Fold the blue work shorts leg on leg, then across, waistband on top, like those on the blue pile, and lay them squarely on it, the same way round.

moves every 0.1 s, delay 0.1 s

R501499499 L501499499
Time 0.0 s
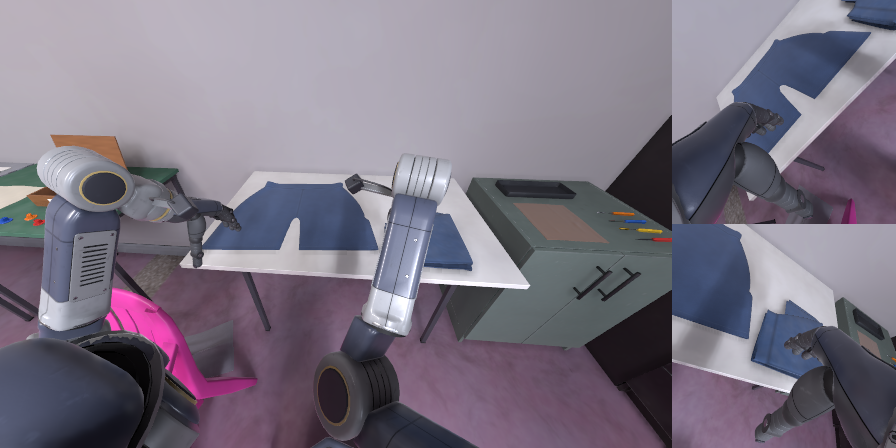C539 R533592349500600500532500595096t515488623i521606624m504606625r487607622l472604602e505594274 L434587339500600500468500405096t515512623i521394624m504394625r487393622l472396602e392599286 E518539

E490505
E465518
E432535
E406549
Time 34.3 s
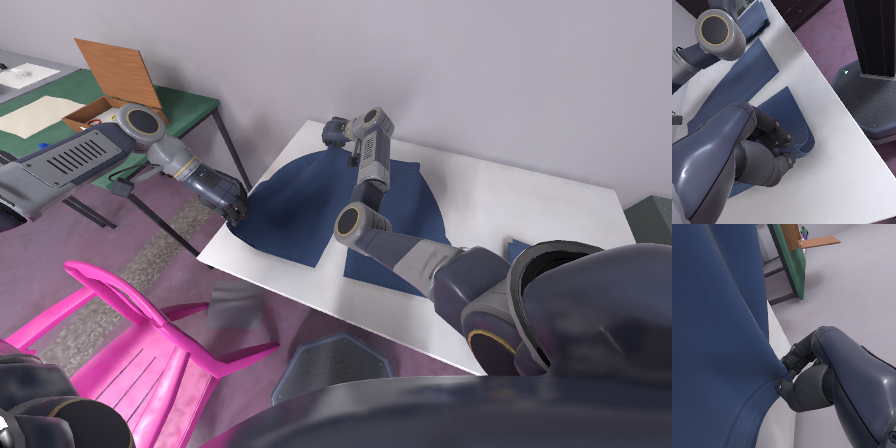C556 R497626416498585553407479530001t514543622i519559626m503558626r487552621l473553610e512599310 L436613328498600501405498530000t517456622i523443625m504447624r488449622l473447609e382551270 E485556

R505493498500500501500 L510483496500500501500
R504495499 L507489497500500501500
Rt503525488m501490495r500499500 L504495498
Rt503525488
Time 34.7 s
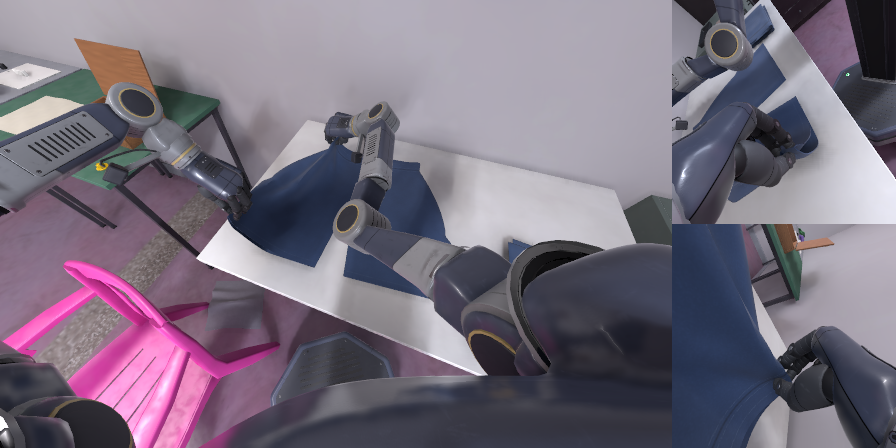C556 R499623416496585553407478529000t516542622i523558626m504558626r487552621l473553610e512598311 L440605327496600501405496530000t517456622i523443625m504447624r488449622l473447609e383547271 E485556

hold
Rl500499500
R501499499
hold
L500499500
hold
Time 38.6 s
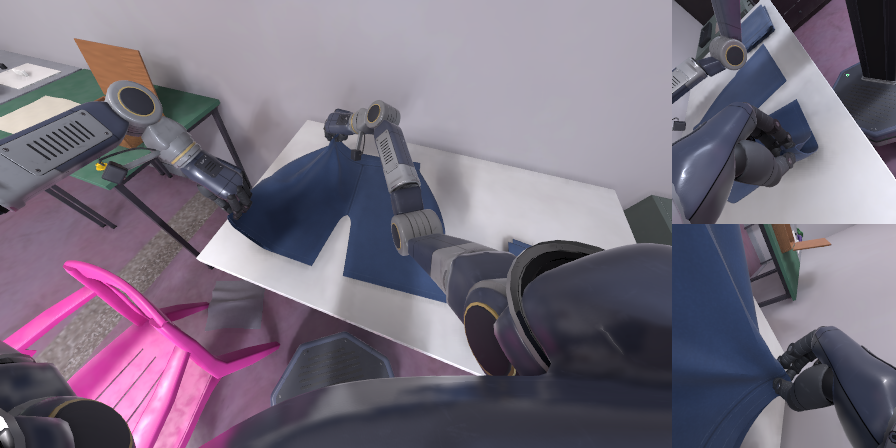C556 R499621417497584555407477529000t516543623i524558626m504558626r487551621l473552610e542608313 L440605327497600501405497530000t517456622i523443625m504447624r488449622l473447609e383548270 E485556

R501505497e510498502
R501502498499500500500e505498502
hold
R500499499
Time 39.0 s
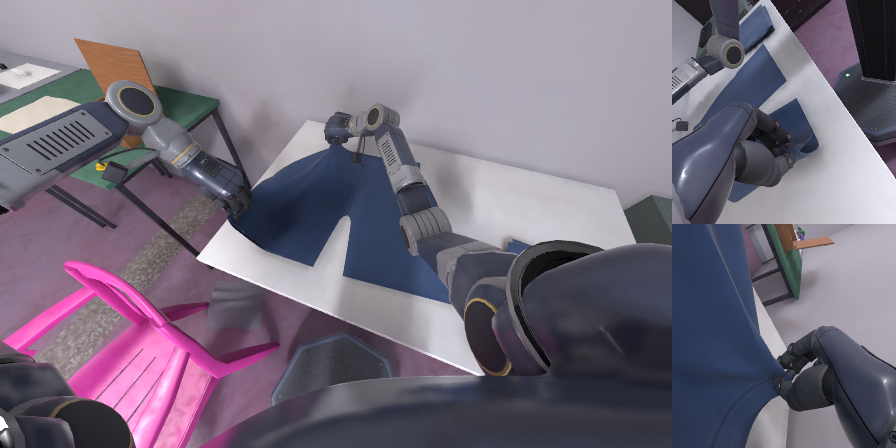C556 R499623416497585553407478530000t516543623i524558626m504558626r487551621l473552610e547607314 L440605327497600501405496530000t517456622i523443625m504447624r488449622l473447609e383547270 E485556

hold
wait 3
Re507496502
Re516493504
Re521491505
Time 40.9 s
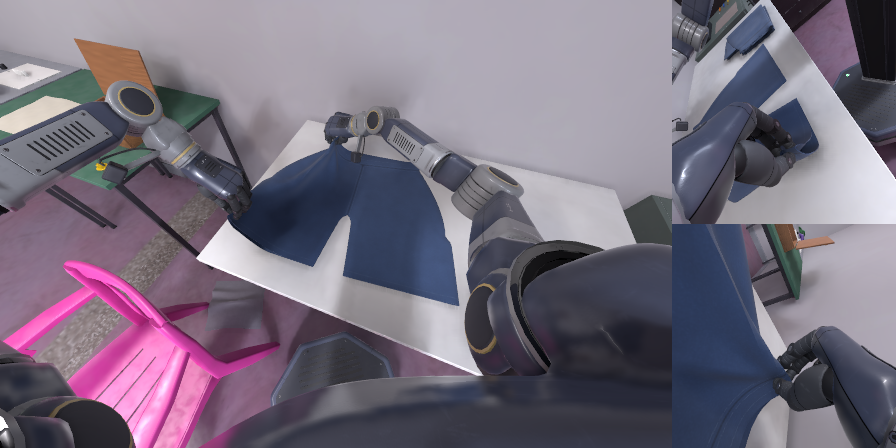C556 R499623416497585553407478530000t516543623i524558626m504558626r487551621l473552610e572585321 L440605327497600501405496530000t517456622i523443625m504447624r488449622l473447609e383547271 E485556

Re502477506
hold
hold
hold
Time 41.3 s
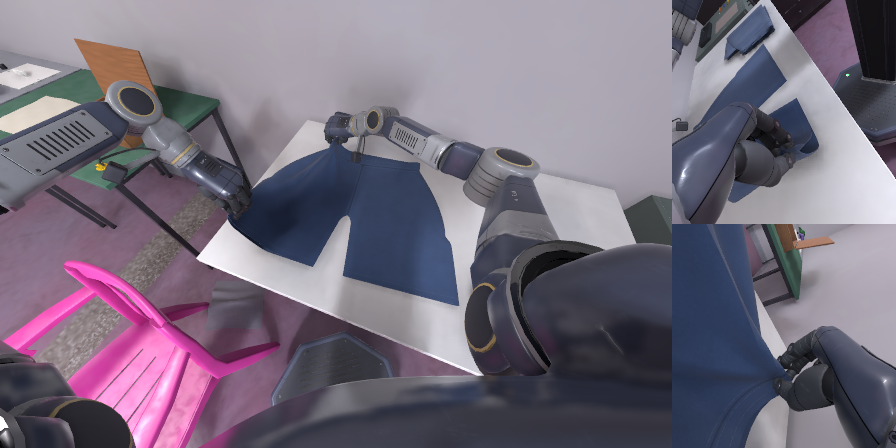C556 R499623416497585553407478530000t516543623i524558626m504558626r487551621l473552610e574577323 L440605327497600501405496530000t517456622i523443625m504447624r488449622l473447609e383548271 E485556

hold
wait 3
R503496498 L505492497500500501500
R505492497501500501500 L511484496e505488503
R508489497 L518478494501500502500e506484503
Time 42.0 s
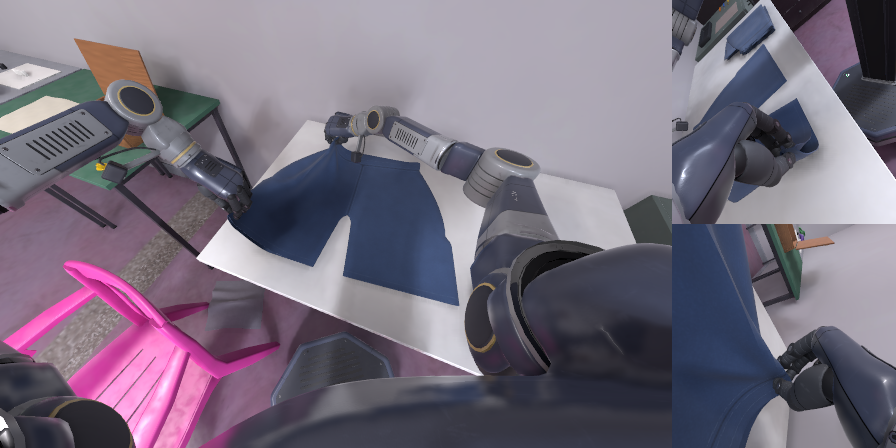C556 R499623416497585553407478530000t516543623i524558626m504558626r487551621l473552610e574577323 L440604327496600501405496530000t517456622i523443625m504447624r488449622l473447609e383547270 E485556

R510488496500500502500 L523474492501500503500e508482504
R512487495500500502500 L525473492501500502500e509485506
R512488495 L526475492501500502500e508494508
R513489496501500501500 L527476491501500502500e508500511
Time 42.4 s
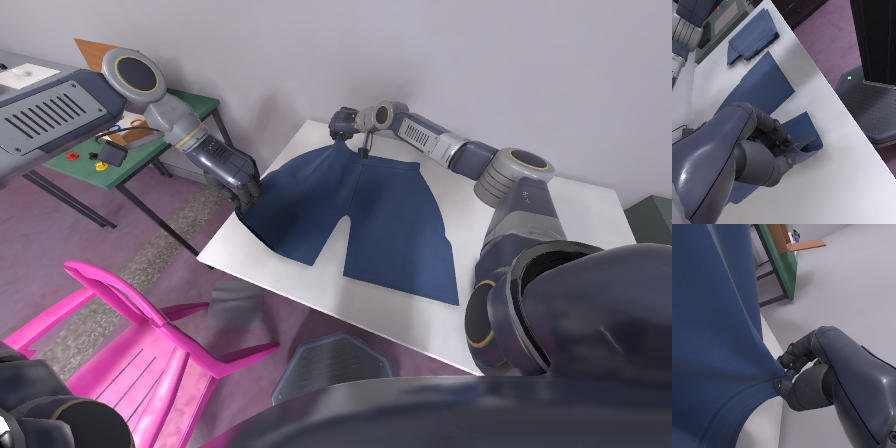C556 R503618415495584554408475530000t516543623i524558626m504558626r487551621l473552610e579575321 L449593324493600502405493530000t517456622i523443625m504447624r488449622l473447609e386539272 E485556

R513490496501500502500 L529478490500500502500e510501513
R514491495 L530480490500500502500e513497514
R514491495500500501500 L531481490501500502500e514497514
R514491495500500502500 L532483490501500502500e516499516
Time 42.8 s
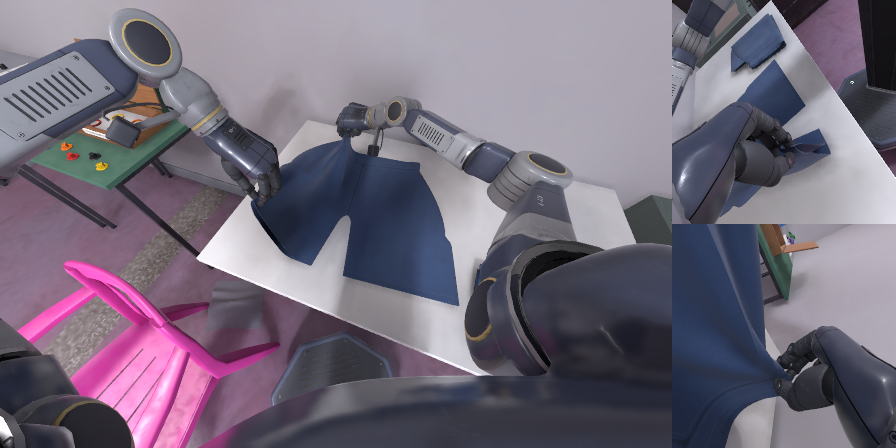C556 R509614413493584554408473530000t516543623i524558626m504558626r487551621l473552610e584575318 L462584320489599502405489530000t517456622i523443625m504447624r488449622l473447609e390538277 E485556

R515493495501500502500e510501493 L532486489501500502500e519497517
R515494495 L532488490501500502500e519501518
R513495495500500501500 L530490490501500502500e519502517
R510496495500500501500 L525493491
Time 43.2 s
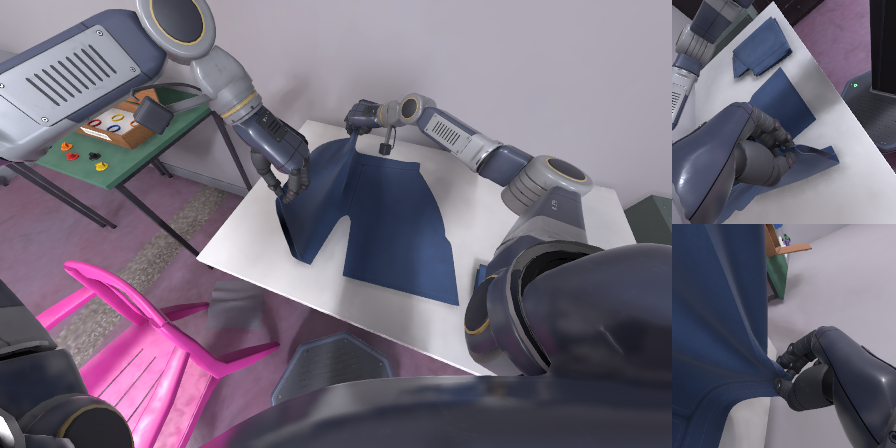C556 R515611412491583555409471529000t516543623i524558626m504558626r487551621l473552610e589575314 L476577317486599504406485530000t517456622i523443625m504447624r488449622l473447609e397537284 E485556

R509497496 L520494493500500501500
R506498497500500501500 L513496495
R503499498 L506498496e506502505
L501499498501500500500e502504503
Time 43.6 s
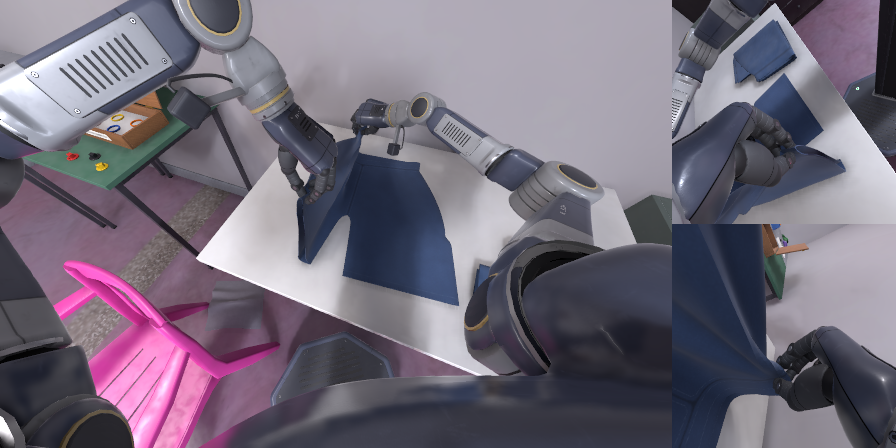C556 R519610410490583555410469529000t516543623i524558626m504558626r487551621l473552610e592576312 L485575314484599504406483530000t517456622i523443625m504447624r488449622l473447609e404536288 E485556

R499499499 Le501503502
hold
hold
hold
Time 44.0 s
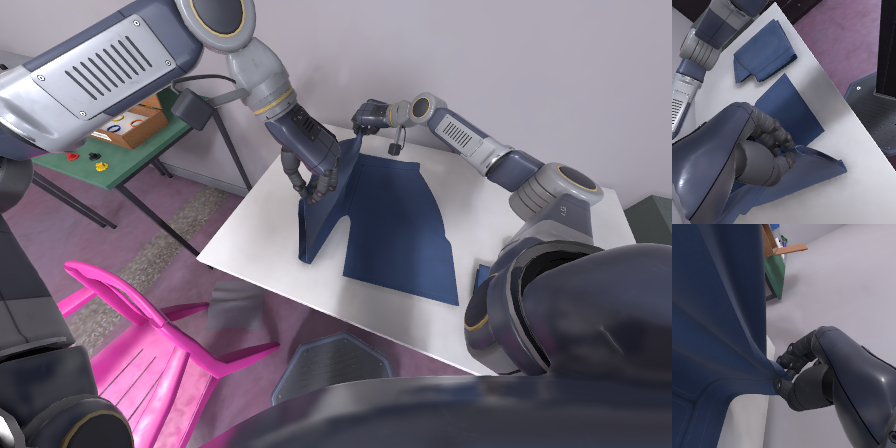C556 R520610410490583555410469529000t516543623i524558626m504558626r487551621l473552610e592577312 L486575314483598505406483530000t517456622i523443625m504447624r488449622l473447609e404537289 E485556

hold
R498499499
L498499498
hold
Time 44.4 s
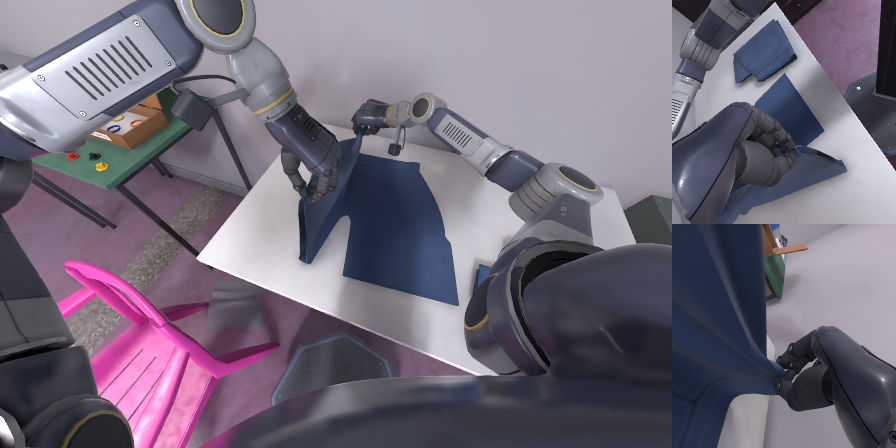C556 R519610410490583555410469529000t516543623i524558626m504558626r487551621l473552610e592577312 L486575314483599505406483530000t517456622i523443625m504447624r488449622l473447609e404537289 E485556

hold
L500500498
hold
hold
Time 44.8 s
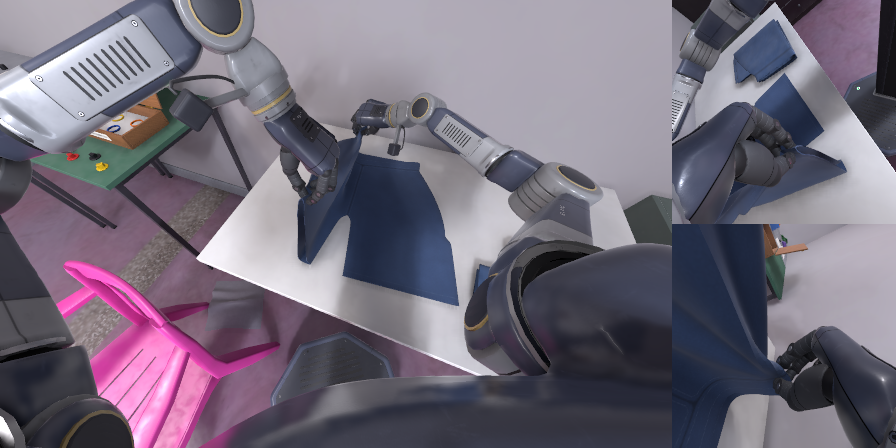C556 R519610410490583555410469529000t516543623i524558626m504558626r487551621l473552610e592577312 L485575314483599505406483530000t517456622i523443625m504447624r488449622l473447609e404537288 E485556

hold
hold
hold
R499498499 L499499499
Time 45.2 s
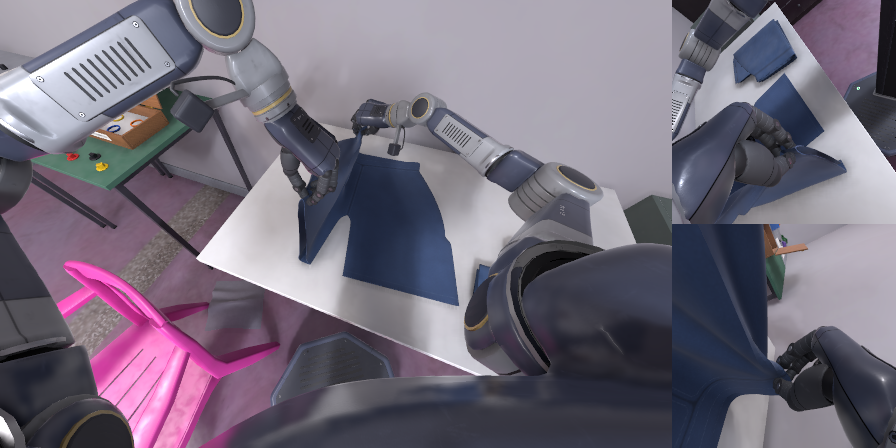C556 R519610410490583555410469529000t516543623i524558626m504558626r487551621l473552610e592577312 L486575314483599505406483530000t517456622i523443625m504447624r488449622l473447609e404537289 E485556

hold
R498499499 L498499499 B500499501
R497499499 L497499499 B499498501
R497499500 L496499499 B498497501
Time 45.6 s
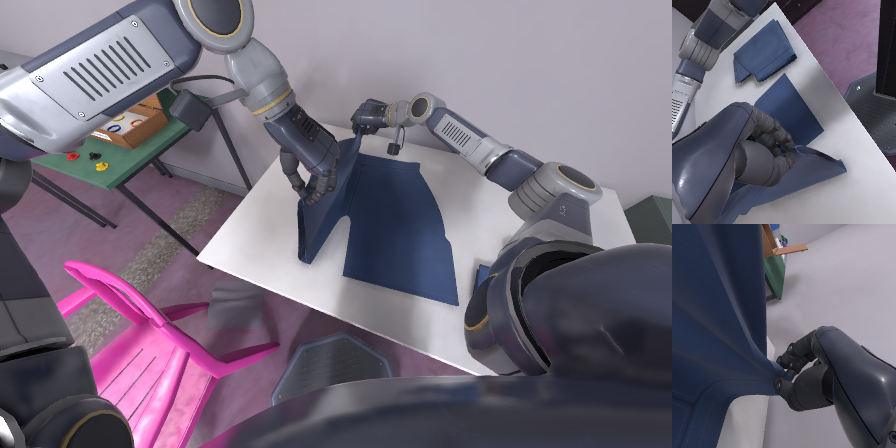C556 R519610410490583555410469529000t516543623i524558626m504558626r487551621l473552610e592576312 L485575314484599505406483530000t517456622i523443625m504447624r488449622l473447609e404537289 E485556

R497499500 L496499499 B498496501
R496499500 L495499500 B498495501
R496499501 L494500501 B497495501
R495499501 L494500501500501500500 B496494501
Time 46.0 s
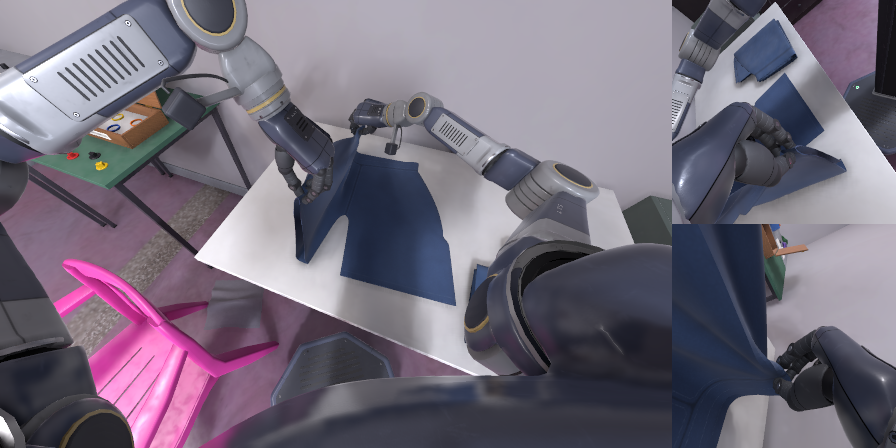C556 R517610411490583555410469529000t516543623i524558626m504558626r487551621l473552610e590576313 L483575314484599505406483530000t517456622i523443625m504447624r488449622l473447609e402538288 E485556

R493498500 L493499500 B496493501
R493499500501501500500 L492499500 B496492501
R494499501 L492499501 B495492502
R493499502 L491499502 B494491502
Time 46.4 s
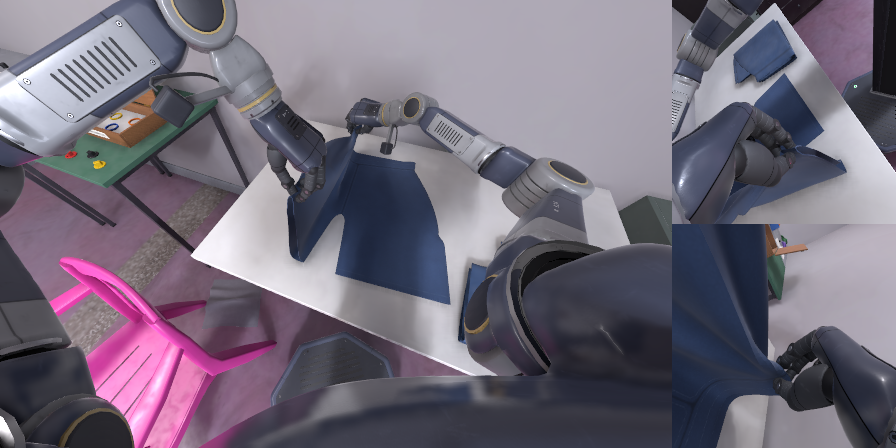C556 R515610412490583555410469530000t516543623i524558626m504558626r487551621l473552610e589576314 L480575315484599505406483531000t517456622i523443625m504447624r488449622l473447609e401538287 E485556

R491499502 L490499502 B494490502
R491498501 L490499502500501500500 B494490502
R491499502500501500500 L489500503e496498496 B494490502
R490499503 L488500503e496498496 B494489502
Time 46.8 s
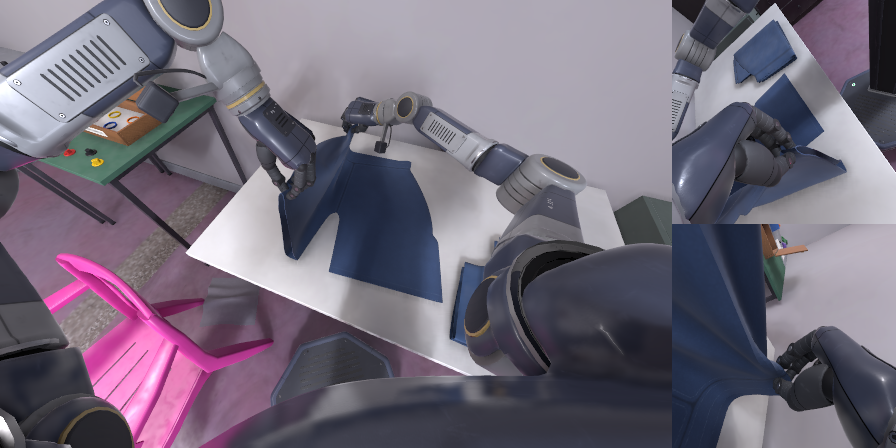C556 R511610413490583555410469530000t516543623i524558626m504558626r487551621l473552610e586575316 L476575317484599505407483532000t517456622i523443625m504447624r488449622l473447609e399539286 E485556

R490499502 L488499502 B493488503
R490499502 L488499502 B493487503
R489499502500501500500 L488499502500501501500 B493487503
R489499503e490494507 L487499503 B492487502
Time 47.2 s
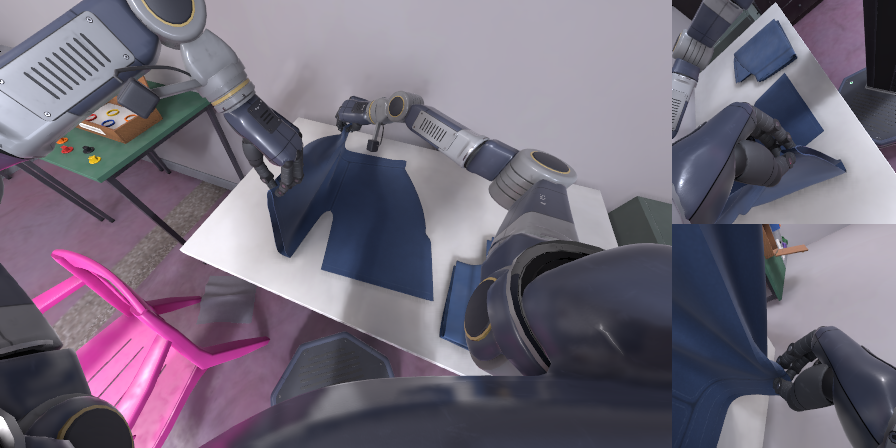C556 R507610415491583555410469531000t516543623i524558626m504558626r487551621l473552610e583574319 L471575319484599505407483532000t517456622i523443625m504447624r488449622l473447609e396539284 E485556

R489499503 L487500504500501500500 B492487502
R489498502 L486499503 B492486503
R488498503501501500500 L486499503 B492486503
R488499503 L486499504 B492486503
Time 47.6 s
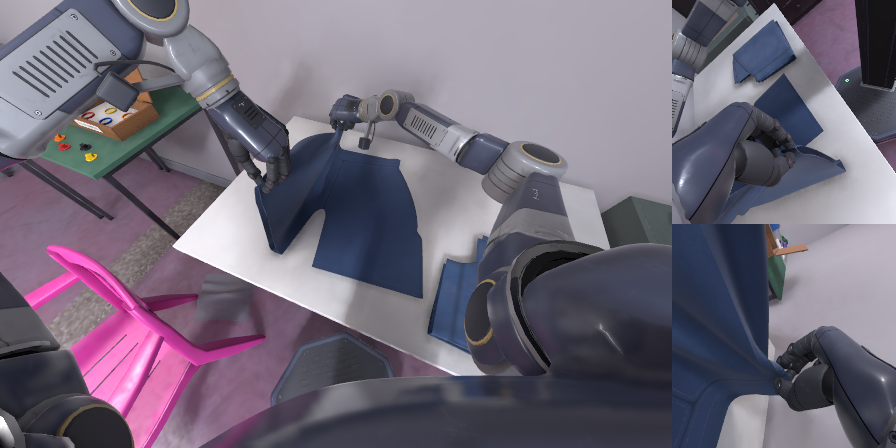C556 R502610416491583555410469532000t516543623i524558626m504558626r487551621l473552610e579572321 L465575321483599505407483533000t517456622i523443625m504447624r488449622l473447609e394540283 E485556

R488499503500501500500 L486499504500501500500 B492485503
R488500503 L486500504e497500497 B491485503
R488499503 L487500504 B491485503
R489498503 L486499504 B491486503
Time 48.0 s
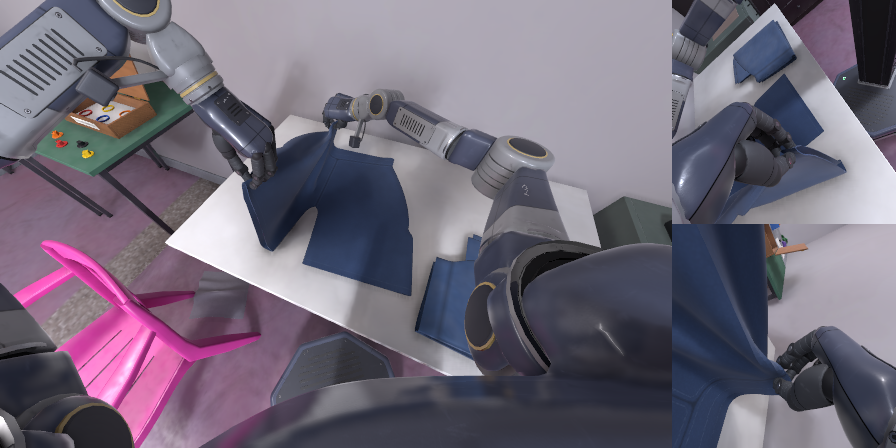C556 R497610418492583555411469533000t516543623i524558626m504558626r487551621l473552610e574571323 L459575323484599505408483534000t517456622i523443625m504447624r488449622l473447609e392541281 E485556

R488498503501501500500 L485499504501501500500 B492486503
R488499503 L485499504 B492485503
R488499504500501500500 L486499504 B492485503
R489499504 L488500504500501501500 B492486503
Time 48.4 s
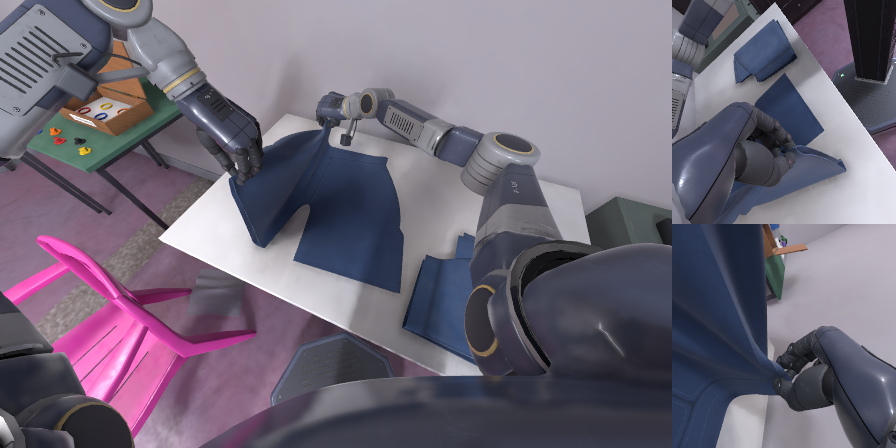C556 R491610421492583556411469534000t516543623i524558626m504558626r487551621l473552610e570571326 L452575326484599506408483535000t517456622i523443625m504447624r488449622l473447609e391542280 E485556

R489499503 L487499504 B492486503
R488499502 L486499503500501500500e499499499 B492486503
R489499502500501500500 L487499503e499498499 B492487503
R490499503 L488500503 B492487503
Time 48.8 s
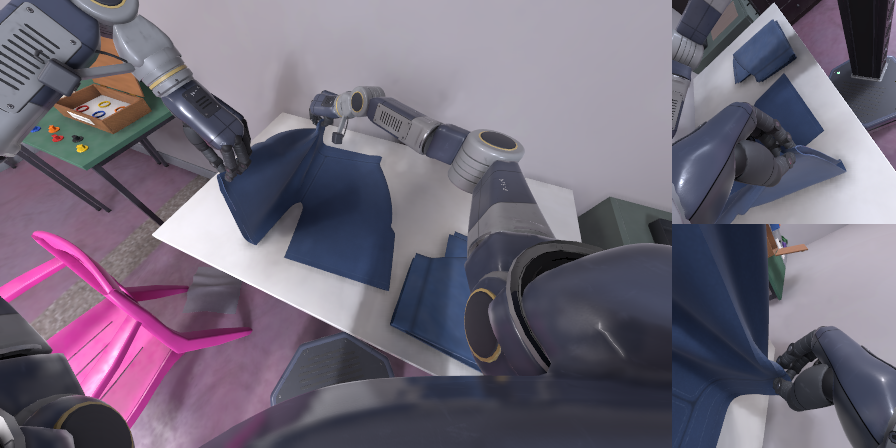C556 R486610422493583555411469534000t516543623i524558626m504558626r487551621l473552610e564571327 L447575328484598506408483536000t517456622i523443625m504447624r488449622l473447609e390543279 E485556

R490499503 L488500504 B492487503
R491499503501501500500 L489499504500501500500 B493487503
R491499502 L490499503 B493488502
R491499502 L490499503 B493489502
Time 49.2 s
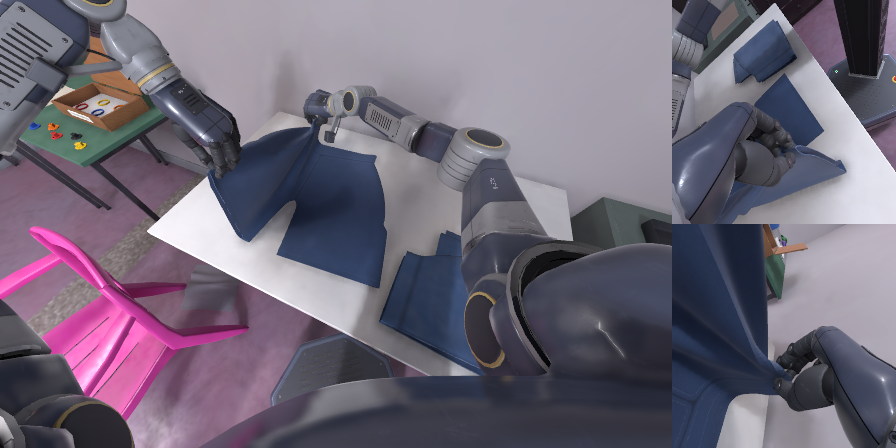C556 R482610425494583556412469536000t516543623i524558626m504558626r487551621l473552610e559570329 L441575330484599506409483537000t517456622i523443625m504447624r488449622l473447609e389543279 E485556

R492498502 L490499503 B494490502
R491498501 L490499502 B495490502
R492499502500501500500 L491499502500501500500 B495490502
R493500502 L492499503 B495491502
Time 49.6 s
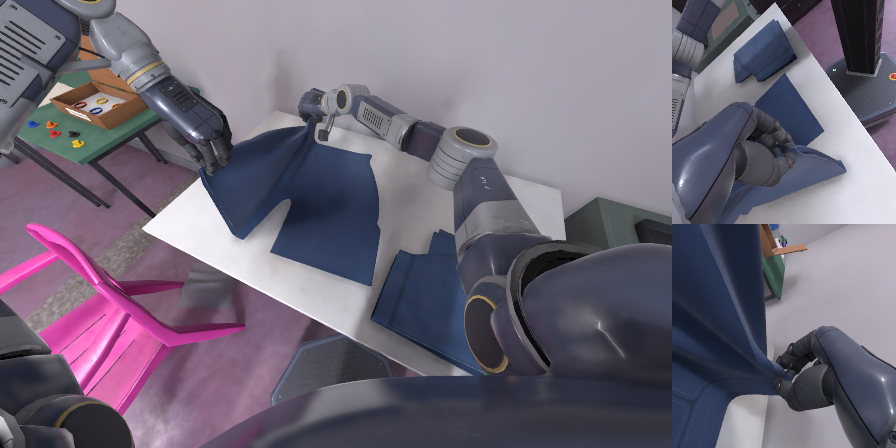C556 R478610426494583556412469536000t516543623i524558626m504558626r487551621l473552610e554570329 L437575332484599506409483537000t517456622i523443625m504447624r488449622l473447609e389543278 E485556

R495499501 L494499502 B495492502
R495499500 L494500501 B495493502
R495498500 L493500501 B496493501
R496499500 L494499501e502497501 B497494501
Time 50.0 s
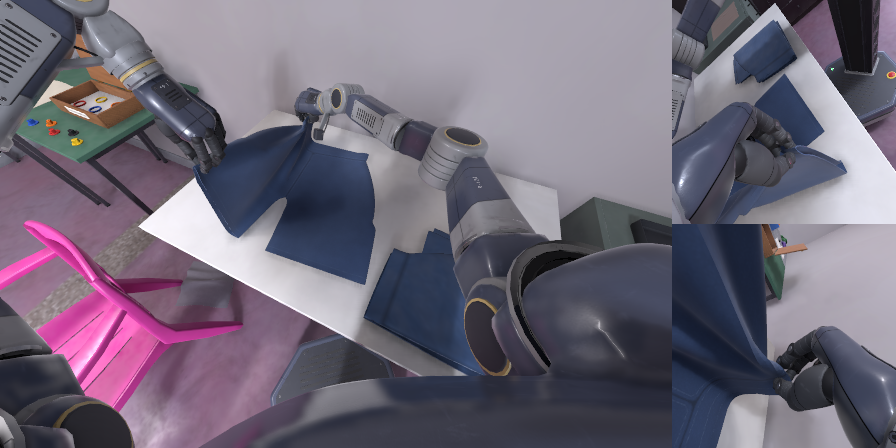C556 R475610427494583556412469536000t516543623i524558626m504558626r487551621l473552610e550570330 L434575333484599506409483538000t517456622i523443625m504447624r488449622l473447609e389544278 E485556

R496499501e491497500 L496499501 B497495501
R497499501e492495500 L496499501 B497496501
R498498499e493499501 L497499499 B498496501
R498499498500501500500e494503500 L498499499500501501500 B498497501
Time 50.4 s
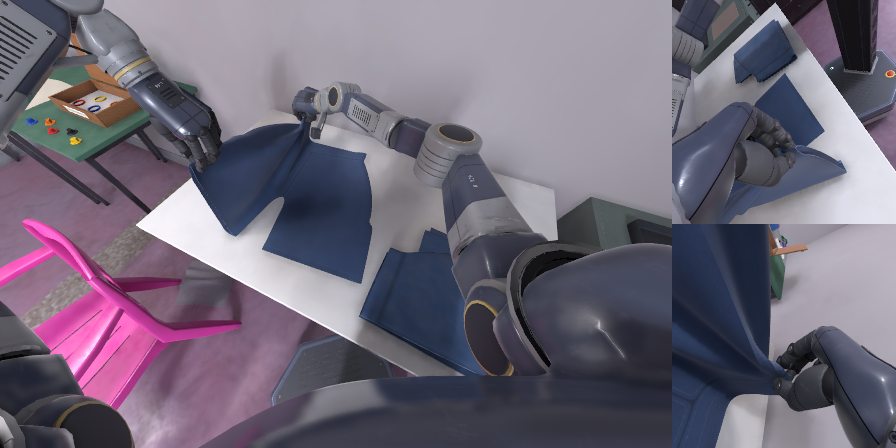C556 R474610428494583556412469536000t516543623i524558626m504558626r487551621l473552610e548569330 L432575334484599506409483538000t517456622i523443625m504447624r488449622l473447609e390543278 E485556

hold
L500499499500500500500
R500499499
L499500499
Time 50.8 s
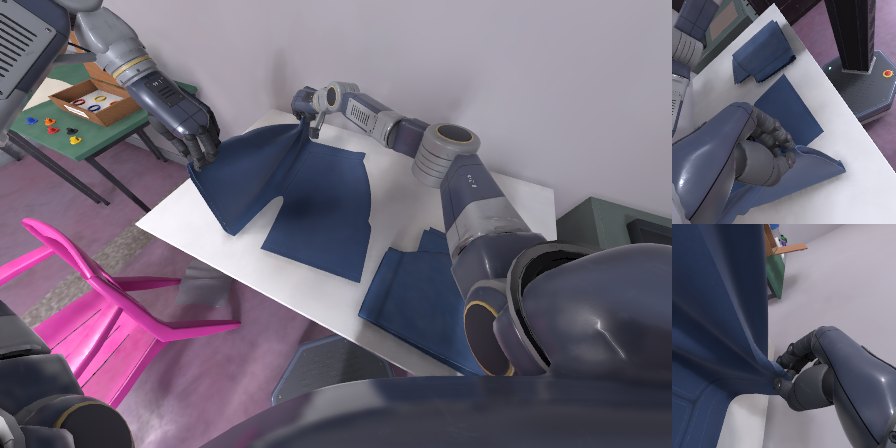C556 R473610428494583556412469537000t516543623i524558626m504558626r487551621l473552610e547569330 L431574334484598506409483538000t517456622i523443625m504447624r488449622l473447609e390542278 E485556

hold
hold
hold
hold
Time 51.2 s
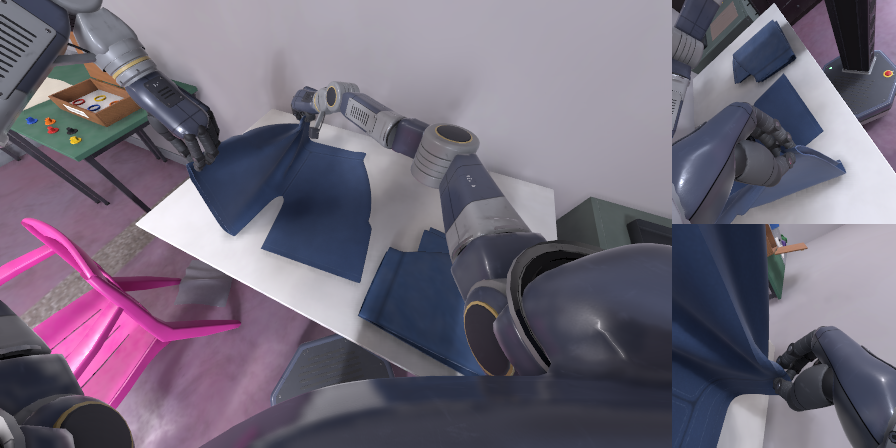C556 R473610428494583556413469537000t516543623i524558626m504558626r487551621l473552610e547569330 L431575334484598506409483538000t517456622i523443625m504447624r488449622l473447609e390543278 E485556

hold
hold
hold
hold
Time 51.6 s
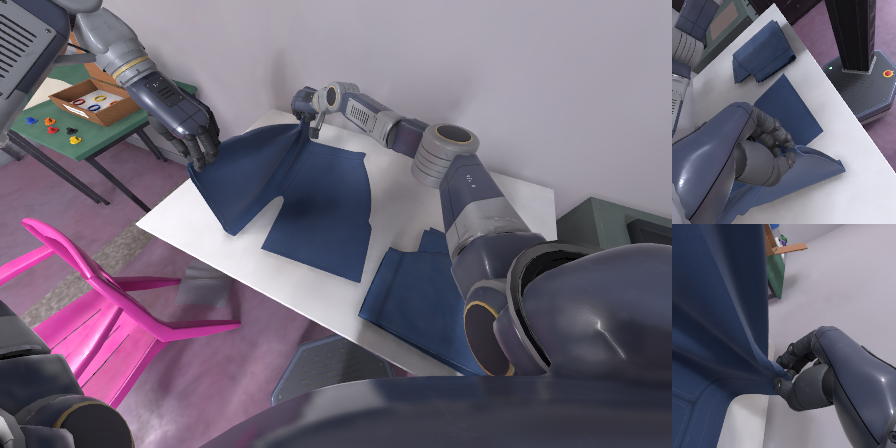C556 R473610428494583556412469537000t516543623i524558626m504558626r487551621l473552610e547569330 L431575334484598506409483538000t517456622i523443625m504447624r488449622l473447609e390543278 E485556

hold
hold
hold
hold
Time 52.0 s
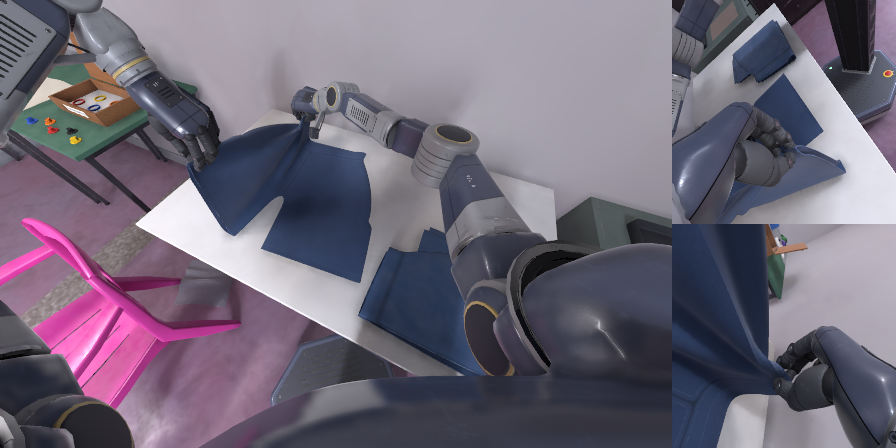C556 R473610428494583556412469537000t516543623i524558626m504558626r487551621l473552610e547569330 L431575334484598506409483538000t517456622i523443625m504447624r488449622l473447609e390542278 E485556

hold
hold
hold
hold
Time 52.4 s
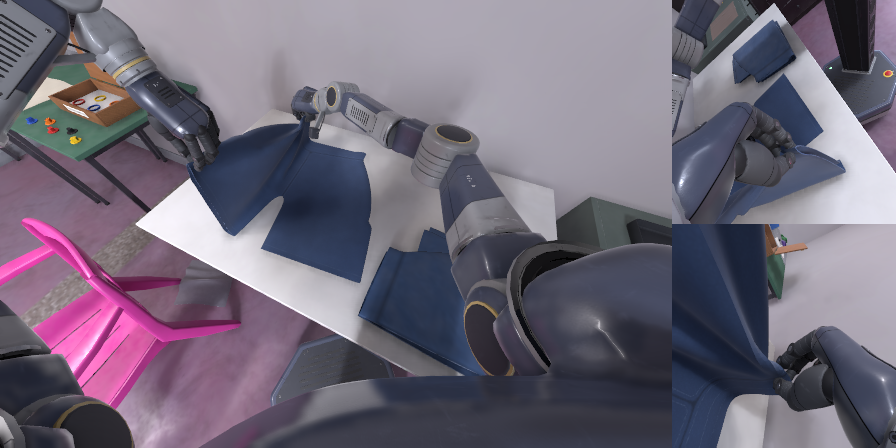C556 R473610428494583556412469537000t516543623i524558626m504558626r487551621l473552610e547569330 L431575334484598506409483538000t517456622i523443625m504447624r488449622l473447609e390542278 E485556

hold
hold
hold
hold
hold
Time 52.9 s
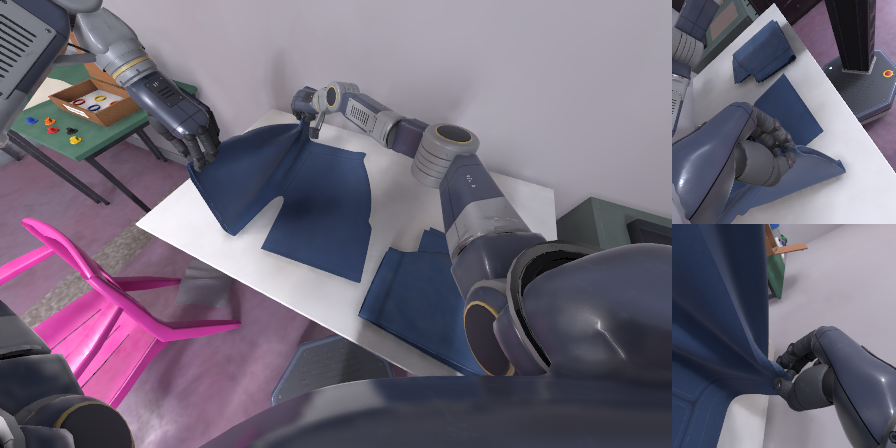C556 R473610428494583556412469537000t516543623i524558626m504558626r487551621l473552610e547569330 L431575334484598506409483538000t517456622i523443625m504447624r488449622l473447609e390542278 E485556

hold
R502498497 L504494497
R504498496 L507489495
R506497496 L510485493500500501500
R506496496500500501500 L511483493m501506498
